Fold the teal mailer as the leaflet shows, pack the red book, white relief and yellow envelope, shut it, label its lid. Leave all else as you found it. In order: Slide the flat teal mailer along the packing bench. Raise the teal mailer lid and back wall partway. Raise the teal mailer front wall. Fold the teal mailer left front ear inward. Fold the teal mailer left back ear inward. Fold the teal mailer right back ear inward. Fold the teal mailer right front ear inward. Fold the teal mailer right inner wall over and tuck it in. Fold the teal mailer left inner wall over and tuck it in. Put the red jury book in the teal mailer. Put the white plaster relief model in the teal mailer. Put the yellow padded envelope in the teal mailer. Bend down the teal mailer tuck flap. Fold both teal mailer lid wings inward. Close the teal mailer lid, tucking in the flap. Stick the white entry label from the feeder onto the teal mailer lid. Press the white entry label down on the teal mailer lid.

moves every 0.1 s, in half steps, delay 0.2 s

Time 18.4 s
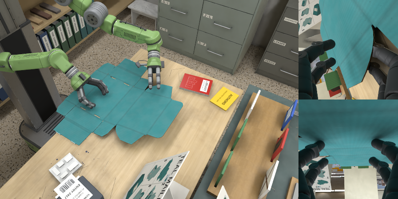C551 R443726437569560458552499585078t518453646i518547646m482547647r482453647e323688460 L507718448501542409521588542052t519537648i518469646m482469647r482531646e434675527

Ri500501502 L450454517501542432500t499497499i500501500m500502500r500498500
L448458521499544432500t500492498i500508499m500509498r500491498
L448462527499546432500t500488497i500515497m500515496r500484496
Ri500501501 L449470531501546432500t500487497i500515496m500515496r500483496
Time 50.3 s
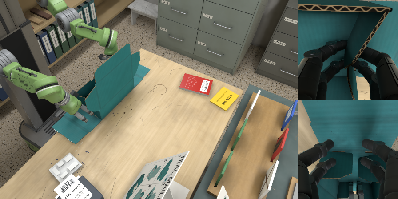C551 R425722411527593525425504566046t519469647i518531647m482531647r482469647e349678442 L464729467510599494557499582000t518505646i518492646m482495645r482510647e402679522

R456492479510526510500
R484498492504510504500
hold
hold
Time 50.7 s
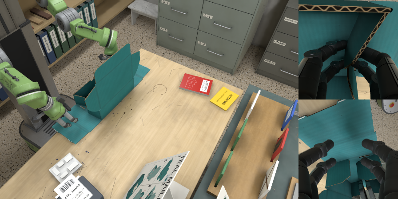C551 R416721406527592527440494580046t519469647i518531647m482531647r482469647e345676442 L464729467510599494557499582000t518505646i518492646m482495645r482510647e402679522

hold
hold
R508486516510530514500
R517472532520562526500
R521464540523576530500
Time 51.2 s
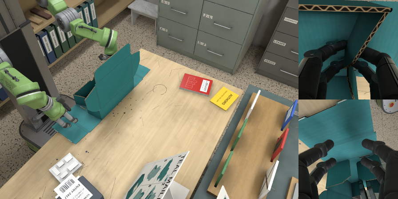C551 R416721406527592527441493581046t519469647i518531647m482531647r482469647e345675442 L464729467510599494557499582000t518505646i518492646m482495645r482510647e402679522

R521468540523578530500
R523474548525578530500
R525484558524578528500
R527494568520578528500e500496522 Le492508508
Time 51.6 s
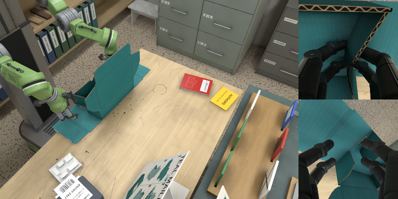C551 R420714414522593529495471596046t519469647i518531647m482531647r482469647e347668444 L464729467510599494557499582000t518505646i518492646m482495645r482510647e402679522

R525506570518572526500e498510522
R517530548512548516500
R506552518506522506500
R494550492
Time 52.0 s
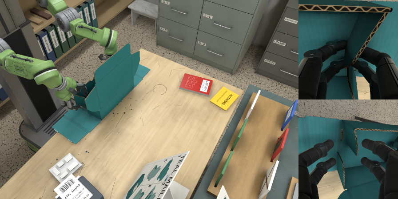C551 R425714428521593531548463579046t519469647i518531647m482531647r482469647e347668448 L464729467510599494557499582000t518505646i518492646m482495645r482510647e402678522

R484532478
R477516470
R477500468
R486474478m500496499
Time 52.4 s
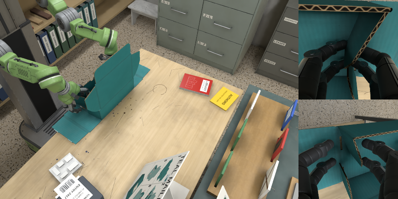C551 R424722426522593531553462576046t519469647i518531647m482533647r482469647e345671448 L464729467510599494557499582000t518505646i518492646m482495645r482510647e402678522

R492448488e502486494 Le492510508
R482448472m500494499e502484490
R467464453e498486486
R473484462m500499500e498490490 Le492518506
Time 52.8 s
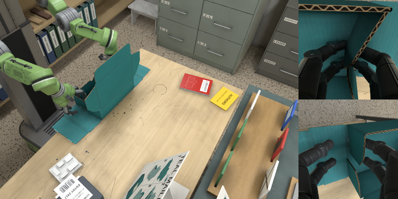C551 R421716422522593531553462576048t519469647i518532647m482532646r482469647e345669446 L464729467510599494557499582000t518505646i518492646m482495645r482510647e402678522

Rm500501500
hold
hold
hold
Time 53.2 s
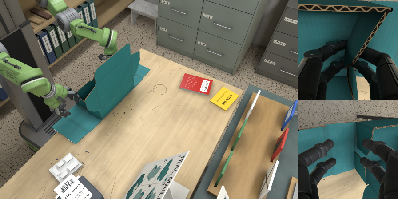C551 R416713416522593531553462576046t519469647i518531647m482530646r482469647e344668445 L464729467510599494557499582000t518505646i518492646m482495645r482510647e402679522

hold
R467514471506500502500
R435530443510500502500
R419538429514500502500
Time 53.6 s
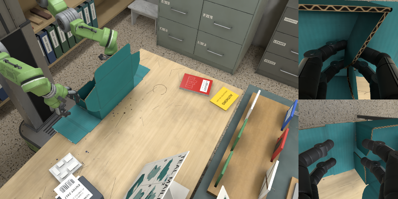C551 R416713416522593531553462576046t519469647i518531647m482531646r482469647e344668444 L464729467510599494557499582000t518505646i518492646m482495645r482510647e402679522

R423540435512500502500
R443548459506500502500
R466558487502500502500
R486558500
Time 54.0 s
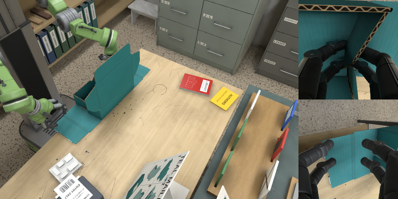C551 R400721402521589539553456572046t519469647i518531647m482531646r482469647e341669439 L464729467510599494557499582000t518505646i518492646m482495645r482510647e402679522

R500548508
R519528530
R533504549
R531464541498500500500
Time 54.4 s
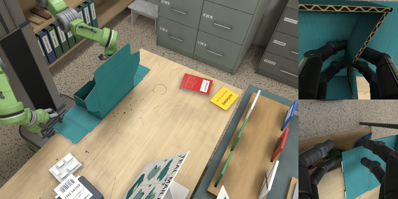C551 R398732403520589540553456572046t519469647i518531647m482531646r482469647e340674441 L464729467510599494557499582000t518505646i518492646m482495645r482510647e402679522

R518430522
R520414512496500498500r500501500
R528416514492500496500e506472506 Le492508508
R540420519492500496500r500502500e512480504
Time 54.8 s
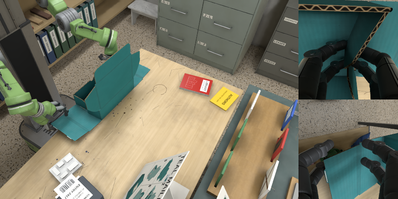C551 R403723410520590539554457573046t519469647i518531647m482531646r482468647e340669444 L464729467510599494557499582000t518505646i518492646m482495645r482510647e402679522

R546426527494498498500e520488500 Le490506508
R553432535496498500500r500504499e526484498
R557442541496500500500t499501500e530484497 Le492516506
R563452549
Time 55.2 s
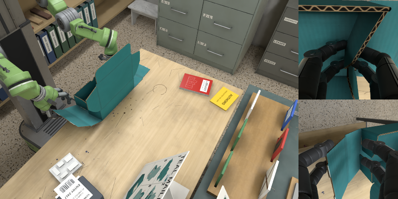C551 R411707414522592533553460575047t519468647i518531647m482531646r482468647e344666444 L464729467510599494557499582000t518505646i518492646m482495645r482510647e402678522

R565462555498500500500r500502500 L494522502498500500500
R561470559
R555480559
R551492559
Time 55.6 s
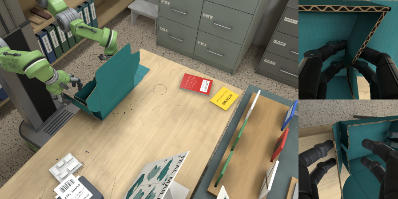C551 R424697424521593531553462576046t518469647i518531647m482531646r482470646e350662445 L464729467509599494557499582000t518505646i518492646m482495645r482510647e402679522

R545506557
R535526547t501502500
R525540538
R514550524
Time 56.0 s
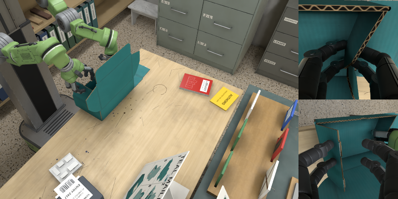C551 R435697436521593531553463576046t518469647i518531647m482531646r482468647e355663447 L464729467509599494557499582000t518505646i518492646m482495645r482510647e402679522

R508550512t500499500
R502534504
R498508496t500495500i500502500m500502500r500498500
R490466478t500491500i500505500m500505500r500494500e502492492 Le492508508
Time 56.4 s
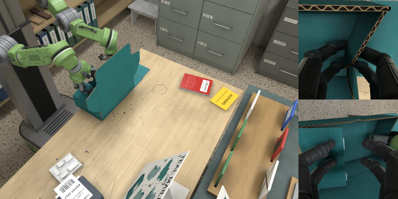C551 R438706441521593531553462576043t519472646i518531647m482531646r482471646e355668449 L464729467509599494557500582000t518505646i518492646m482495645r482510647e402679522

R481432456502500498500t500490500
R465434431506500494500i500503500r500494500
R448456411510500494500t499500500
R438478399512500492500t500502500
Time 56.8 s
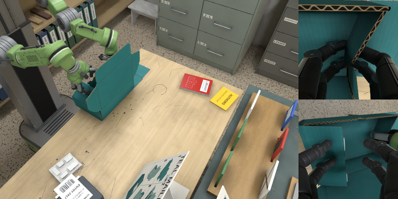C551 R435698435523592532552461576056t519463646i518535647m482535646r482466646e354664445 L464729467509599494557500582000t518505646i518492646m482495645r482510647e402679522

R434490397514500492500
R432502399512500492500t500502500i500496499m500496500r500504500 L494520502
R432510401508500494500t500501500i500501500m500500501r500501500 L494516502
R436526407i500501500m500501500 L494514502
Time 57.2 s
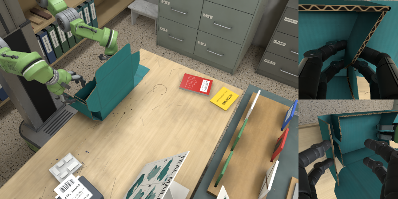C551 R422694414528587540550451571056t519464646i518535647m482535646r482464646e349660438 L464729467509599494557500582000t518505646i518492646m482495645r482510647e402679522

R445546419498500502500 L494510502
R465570449m500501500 L494506502
R490582486498500502500 L494504504
R516564528508500494500 L496500504
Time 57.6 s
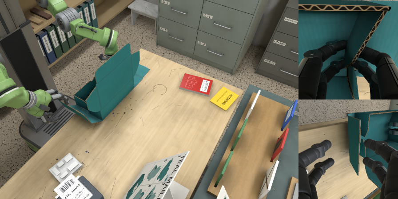C551 R410701396530586542549448570055t518464646i518535646m482535646r482465646e347662431 L463729467509599494557500582000t518505646i518492646m482495645r482510647e402679522

R535534557516500488500 L496498504
R543506569520500486500
R543490569520500486500 L498500502
R541486563516500488500
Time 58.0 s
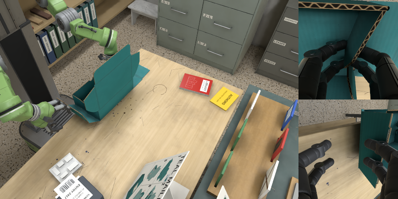C551 R414712402534580549546441566055t518464646i518535646m482536647r482465646e347669433 L463729467509599494557500582000t517505646i518492646m482495645r482509646e401679523

R539486559512500492500
R537492555
R535498553502500498500
R529510546
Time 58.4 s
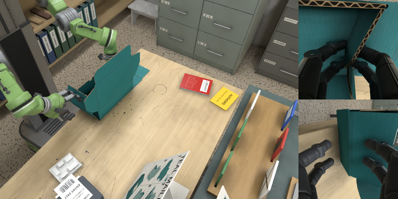C551 R423709415539572557541431559055t518464646i518535646m482535647r482465646e347670437 L463729467509599494557500582000t517505646i518492646m482495645r482509646e401679523

R523520538
R516528528m500501500
R510528520
R506518512m500502500
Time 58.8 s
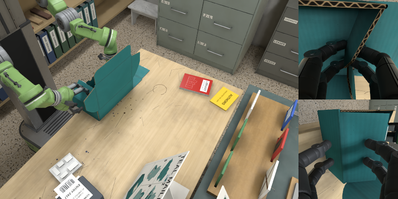C551 R429712424539572557541431559055t518464646i518535646m482535647r482465646e348673440 L463729467509599494557500582000t517505646i518492646m482495645r482509646e401679523

hold
hold
R498508510484502512500 Lt501483491i500525487m500519490r500476488
R496512518468502523500i500497500m500497500 Lt501477486i500532480m500526483r500468481
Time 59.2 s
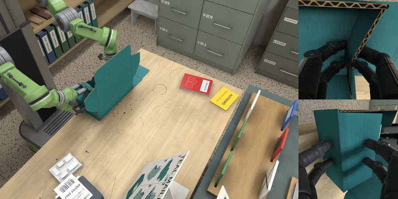C551 R430715425540572557541431559055t518464646i518536646m482536646r482464646e348674441 L463729467510599494557500582000t517505646i518492646m482495645r482509646e401679523

R498514520458502529500t500504500i500494500m500494500r500506500 Li500533479m500527482r500468480
R502516516456500529500t500506499i500491499m500491499r500509499 Lt501477486m500528482
R504522512459500531500t500507499i500492499r500510499
R504526510460500529500
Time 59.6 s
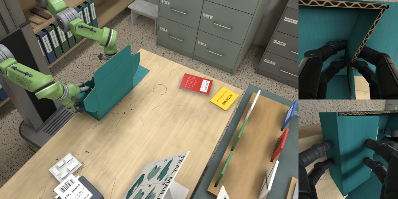C551 R430717427528588539551452572052t518466646i518533646m482533646r482466646e349673446 L463729467509599494557500582000t517505646i518492646m482496644r482509646e401679523

R502526508464500527500
R500526506468500523500i500499500
R498524502474500516500
R496520500480500512500t500503500i500498500m500498500r500506499
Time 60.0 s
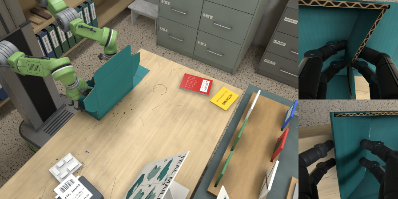C551 R430722428509599514557483580042t518470646i518528645m482528645r482470646e355672449 L463729467510599494557500582000t517505646i518492646m482496644r482509646e401679523

R496516498486500510500t500507499i500492499m500492499r500511498
R496512498490500508500t500508499i500490499m500490499r500511498
R494510496494500506500t500509499i500489498m500490498r500512498
R494506496t500509498i500489498m500490498r500514497
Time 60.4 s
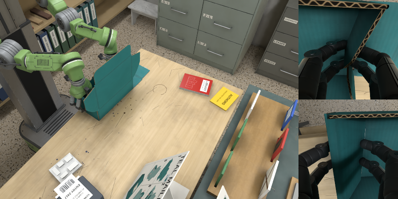C551 R430726427501600501558499582035t518474645i518525645m482525645r482474645e357673450 L463729467509599494557500582000t517505646i518492646m482496644r482509646e401679523

R494502496500500500500t500510498i500489497m500489497r500515496
R494500496504500496500t500510498i500488497m500489497r500515496
R494500496506500494500t500509498i500487496m500488497r500515496
R494498494508500494500t500509497i500486495m500487496r500515495
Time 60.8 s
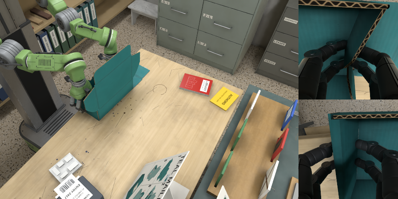C551 R429726426499600499558501581022t518480645i518519645m482518644r482480644e356673450 L463729467509599494557500582000t517505646i518492646m482496644r482509646e401679523

R494498494510500494500t500509497i500484494m500485495r500516495
R494498492512500492500t500509496i500482493m500484493r500516494
R494498492514500490500t500510497i500481493m500482493r500517494
R492496492514500490500t500509496i500481492m500482492
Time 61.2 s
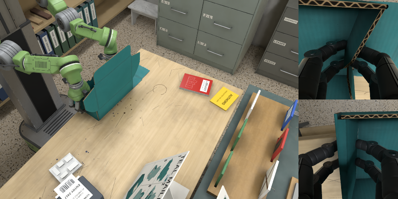C551 R428726425504600505558493581019t518483644i518518645m482518645r482483644e354674449 L463729467509599494557500582000t517505646i518492646m482496644r482508646e401679523

R492496494512500492500t500508497i500481492m500482492r500516494
R496496496510500492500t500507497i500482491r500515494
R496496496510500492500t500506498i500486493r500513494
R494498496510500494500t500507497i500485492m500486493r500514493
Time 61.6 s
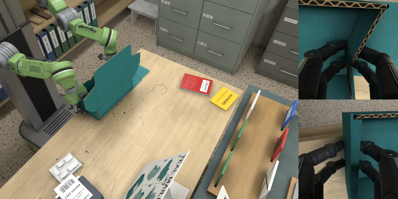C551 R427726424511598514557482580005t518489642i518510643m482510643r482490642e351674448 L463729467509599494557500582000t517505646i518492646m482496644r482508646e401679523

Ri500484491m500485492r500515493
R498498498t500507496i500482490m500483491r500516493
Rt500508497i500481490m500482491
Lt502477486i499534479m499527483r499469482
